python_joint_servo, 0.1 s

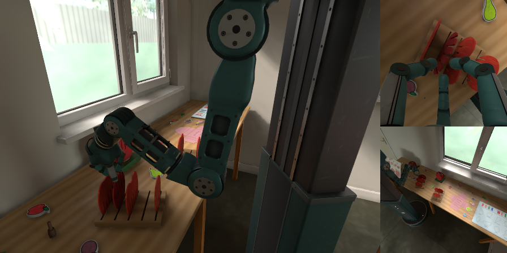R joints 21 1 124 -6 -80 158, 402 -191 939, -2 -35 -94, -99 14 -3, 26, tips 0 -21 152, 18 11 153, -18 11 152. Torso joints 735. Base. Camera 222 430 1353, -11 -92 -38, -99 12 1
arm.servo_j([0.370, 0.025, 2.163, -0.112, -1.401, 2.752])
arm.gripper.move(0.026)
arm.move_thumb(0.000, -0.021, 0.152)
arm.move_index(0.018, 0.011, 0.153)
arm.move_middle(-0.018, 0.011, 0.152)
torso.move(0.735)
base.move(0.000, 0.000, 0.000)

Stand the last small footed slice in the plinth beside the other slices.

arm.servo_j([0.351, 0.015, 2.160, -0.117, -1.414, 2.762])
arm.move_index(0.018, 0.010, 0.153)
arm.move_middle(-0.019, 0.011, 0.151)
